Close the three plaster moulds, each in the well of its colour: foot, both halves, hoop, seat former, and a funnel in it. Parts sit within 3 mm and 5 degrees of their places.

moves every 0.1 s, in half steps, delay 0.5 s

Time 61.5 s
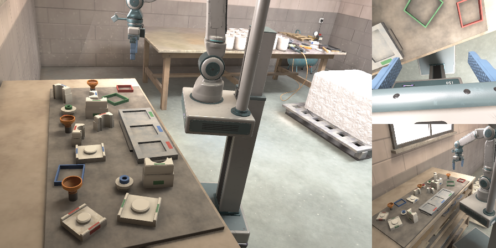C527 R451599601501600500494500600110e532506603

hold
B496500502
B485500507
B469500514
B454499522
B443499527
B438498530
B437498528
B441498527
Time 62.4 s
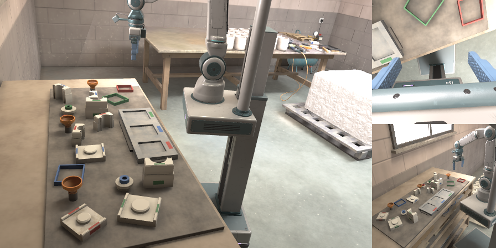C527 R456599600501600500493500600110e537506603

B450499521
B463499516
B478500509
B492500506
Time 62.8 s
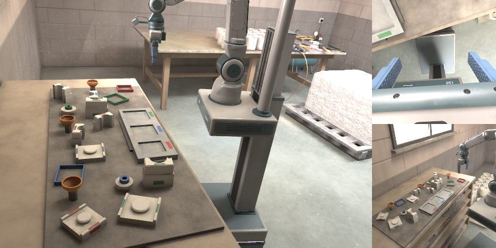C527 R481599594501600500485500599110e561506604

B501500511
B504500525
B503500542
B503500557
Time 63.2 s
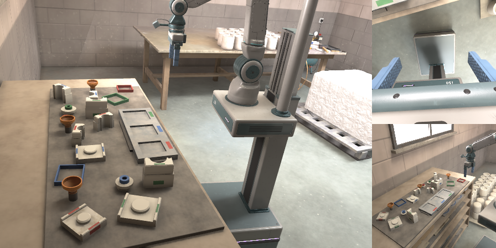C527 R498599592500600500480500598110e575506605

R501500498 B503500567
R499500497 B504500575
B504500579
B505500582
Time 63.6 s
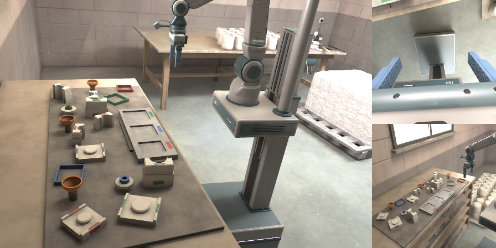C527 R498599588501600500476500597110e577506605

B505500581
B504500577
B504500570
B503500560
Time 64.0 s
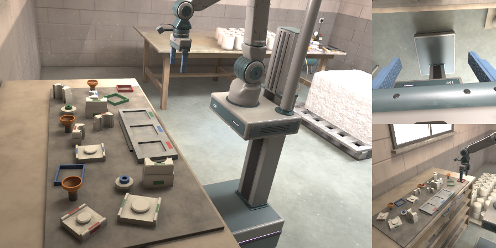C527 R503599569501600500458500591110e577506601

B503500548
B502500534
B501500519
R498500501 B504500502
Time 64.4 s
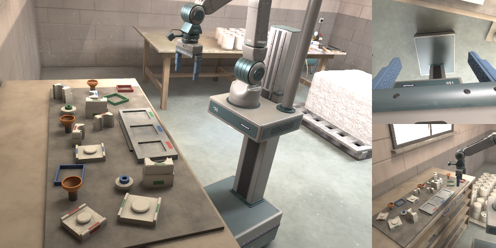C527 R512599548501600500440500580110e578506595

R499500503 B514500484
B529499465
R495502498 B543498448
B555497437
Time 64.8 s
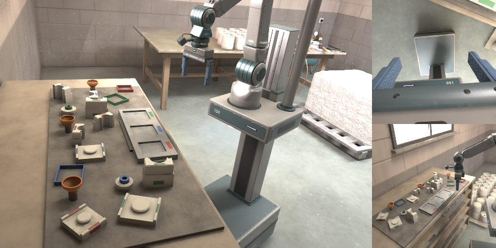C527 R520599537500600500430500571110e579506592

R497500502 B562496430
B565496427
B563496428
B557497436
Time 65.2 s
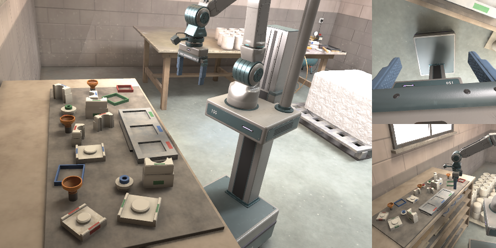C527 R508599537500600500436500576110e571506587

B547497447
B534498462
B518499481
R503498500
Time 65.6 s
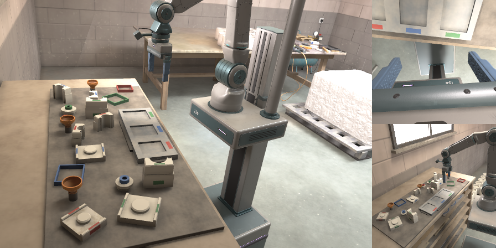C527 R476599540501600500452500588110e548506576

R504498498
hold
hold
hold
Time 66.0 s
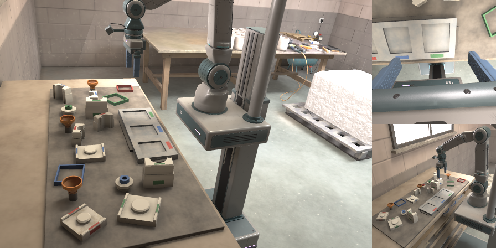C527 R457599545501600500463500593110e533506572

hold
R498494493 B500500500
R495488483
R488488457500502500500
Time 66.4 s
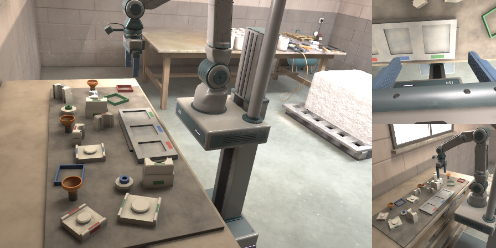C527 R458599544501600500462500593110e533506572

R482496429500502500490
R472526401500502500500
R467558384500502500500
R463582376500504500500
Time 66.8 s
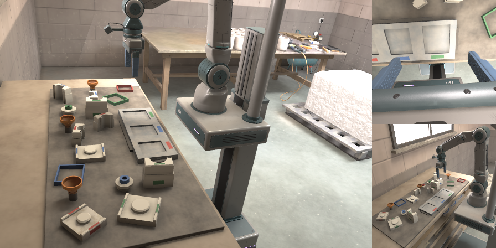C527 R457598544501600500462500593110e533506572

R463590373499504502500
R464594375499504502500
R466594373499504502500
R464594375499504502500
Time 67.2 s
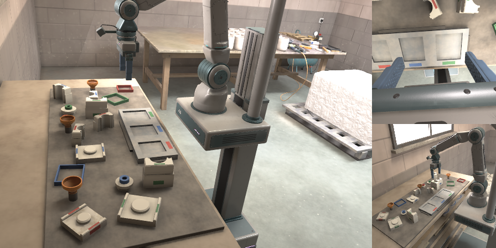C527 R452602525501600501464500593100e522508565

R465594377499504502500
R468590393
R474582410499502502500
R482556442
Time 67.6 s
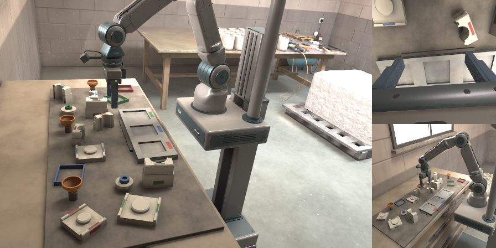C527 R445620500501600501467499594100e503517548

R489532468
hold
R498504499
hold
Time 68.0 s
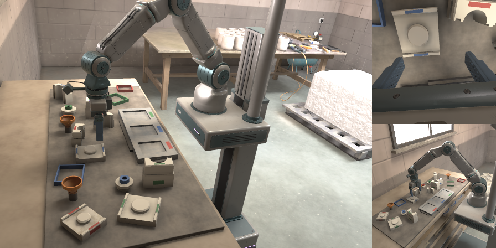C527 R440636480501600501468499595100e492529535

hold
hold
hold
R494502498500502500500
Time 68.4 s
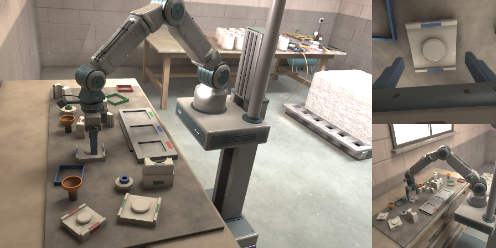C527 R438642474500600501469500595100e488536528

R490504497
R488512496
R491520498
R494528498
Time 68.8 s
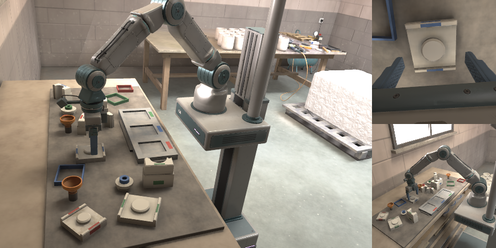C527 R438642474500600500469500595100e488536528

R497532498498500499500
R500526500
R502516501
hold
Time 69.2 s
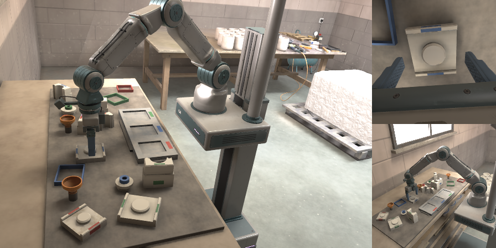C527 R436644474500600501470500595100e487538527

R500502500
R500500500500500500471
hold
hold
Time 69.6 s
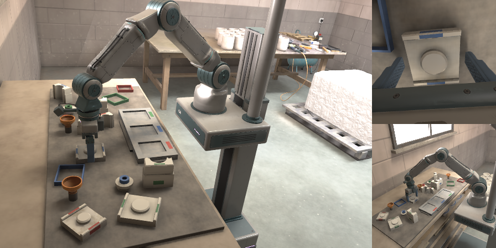C527 R435649473501600500470500595100e485541526

hold
hold
hold
R503488505
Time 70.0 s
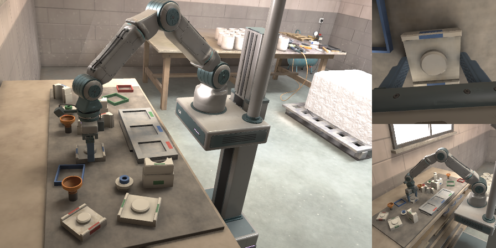C527 R436650473501600500470500595081e485541526

R510476513
R528456532
R549446554500498500500
R568454575
R580476589500498500500
R585494596501498498500
R586498597501496498500
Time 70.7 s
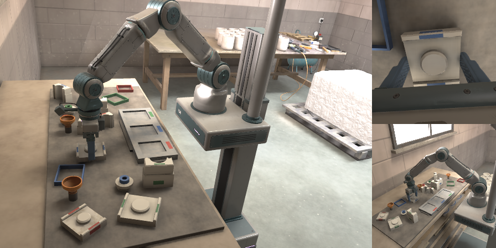C527 R436648474501600500470500595081e486539527

R586498597
R583498594502498501500
R574504584502498501500
R560508569
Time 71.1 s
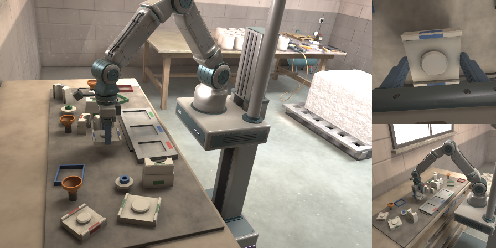C527 R449640488500600499468501595081e496526537

R539510544501498498500
R521508522
R507504508
hold
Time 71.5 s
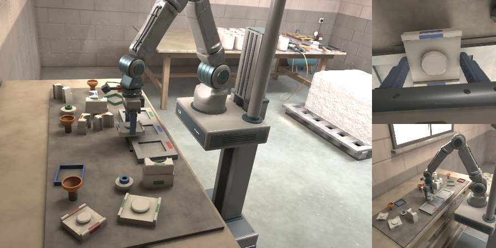C527 R466640507500600500467500594081e507515548

hold
hold
R500504500
R502510501498502499500
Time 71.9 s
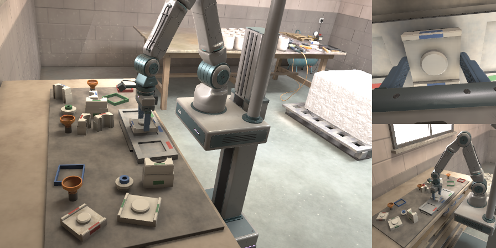C527 R475642517500600500465500594081e512512553

R502516501
R500516500
R500516500
R500512500
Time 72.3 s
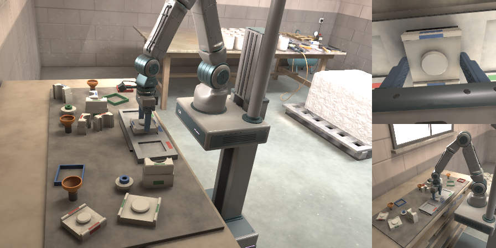C527 R475642517500600500465500594081e512512553

R500506500
R500502500
hold
hold
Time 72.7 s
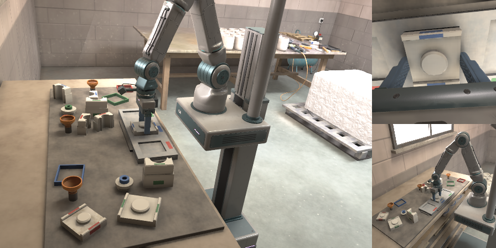C527 R475645518501600500466501594081e510513552

R500502500500500500513
hold
hold
hold
hold
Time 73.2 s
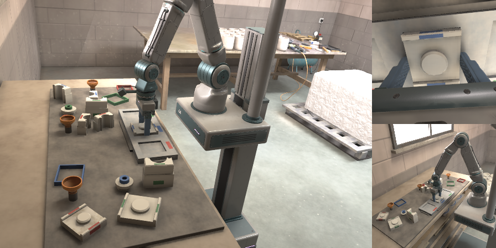C527 R475646518500600500466500594081e509514551

hold
R500488500
R500470500500500500508
R498440496500498500500
R497418488499498502500
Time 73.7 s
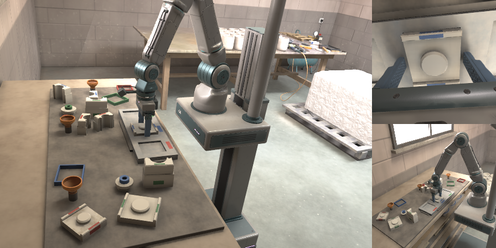C527 R475647517500600500466500594094e509514551

R491416460498494503500
R486432428497490508500
R479460391497484510500
R474484369496482512500
R473498358493480512500
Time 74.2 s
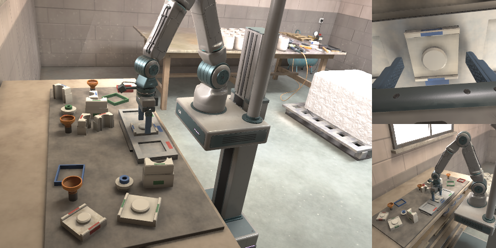C527 R475639517500600500465500594102e516511556

R472502355492480514500
R474500356492478514500
R472500355492478514500
R472500355490478513500
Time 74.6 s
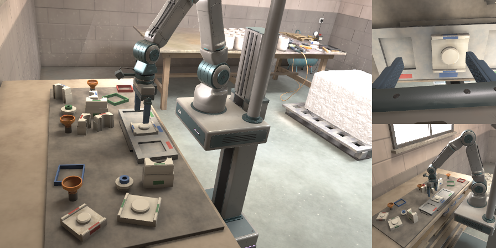C527 R472627501495600498458500591102e516512552

R472500355489480514500
R472498355489480514500
R473500354487480513500
R473500354488478511500
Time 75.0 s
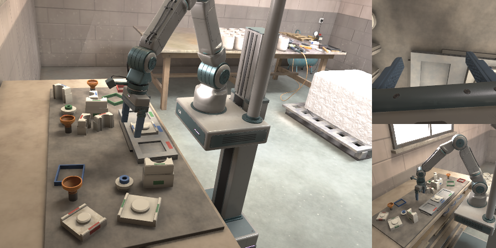C527 R466627472487599492445500584102e510519537

R472502355488478511500
R472508355488478511500
R474522359487480510500
R478546377488484508500
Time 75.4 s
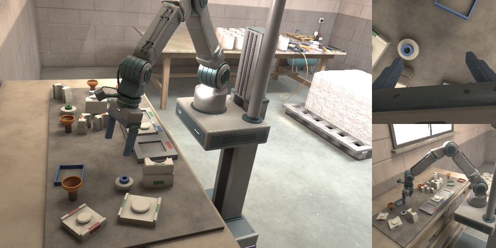C527 R461626443480597483434500575102e505530521

R482564404491486508500
R488558442492490507500
R492538471
R496516492
